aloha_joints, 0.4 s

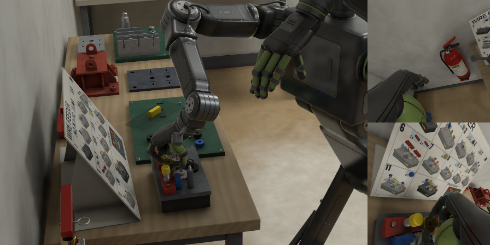R joints 104 8 -119 88 -96 96 -47, 493 -95 957, -12 -8 -99, 52 -85 1, 13, tips 18 27 107, 17 66 108, 6 45 62, -10 43 56, -22 42 51. L joints 128 54 -80 113 95 -100 60, 403 212 1278, 0 0 -100, -100 0 0, 96, tips 15 12 123, 21 -106 124, 4 -106 125, -13 -107 122, -28 -104 102. Torso joints 448. Base. Camera 1109 1028 1766, -45 -76 -47, -85 53 -4
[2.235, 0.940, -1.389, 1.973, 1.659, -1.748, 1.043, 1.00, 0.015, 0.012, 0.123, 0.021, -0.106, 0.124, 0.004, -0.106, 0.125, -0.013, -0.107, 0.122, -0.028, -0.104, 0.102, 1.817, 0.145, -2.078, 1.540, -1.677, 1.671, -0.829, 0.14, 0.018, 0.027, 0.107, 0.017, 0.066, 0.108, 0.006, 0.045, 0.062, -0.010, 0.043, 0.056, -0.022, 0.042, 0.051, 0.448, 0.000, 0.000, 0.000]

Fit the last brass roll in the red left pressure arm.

[2.235, 0.940, -1.389, 1.974, 1.659, -1.748, 1.044, 1.00, 0.015, 0.012, 0.123, 0.021, -0.106, 0.124, 0.004, -0.106, 0.125, -0.013, -0.107, 0.122, -0.028, -0.104, 0.102, 1.816, 0.155, -2.078, 1.556, -1.681, 1.663, -0.820, 0.00, 0.018, 0.032, 0.104, 0.018, 0.059, 0.106, 0.007, 0.044, 0.063, -0.010, 0.043, 0.056, -0.022, 0.042, 0.051, 0.448, 0.000, 0.000, 0.000]
